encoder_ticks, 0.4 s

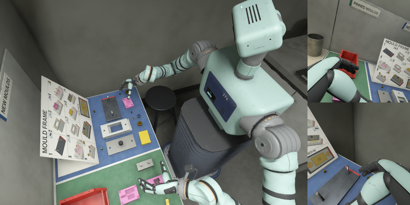R joints 7 35 -7 136 46 -122 156, 433 -311 930, 58 32 -75, 26 -95 -20, 81, tips 13 -10 103, 18 89 104, 3 90 105. L joints 13 54 -9 136 64 -62 113, 439 164 1029, 21 -87 -45, -94 -30 15, 81, tips 13 10 103, 18 -89 104, 3 -89 105. Torso joints 266. Base. Camera 512 308 1682, -23 -54 -81, -94 34 4
2130,2450,1974,3591,2573,665,3826,81,13,-10,103,18,89,104,3,90,105,2201,2660,1944,3590,2777,1348,3333,81,13,10,103,18,-89,104,3,-89,105,266,0,0,2048

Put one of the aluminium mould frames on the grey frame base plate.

2352,2147,1865,3309,2484,304,3932,81,13,-10,103,18,89,104,3,90,105,2199,2660,1945,3592,2777,1349,3332,81,13,10,103,18,-89,104,3,-89,105,266,0,0,2048
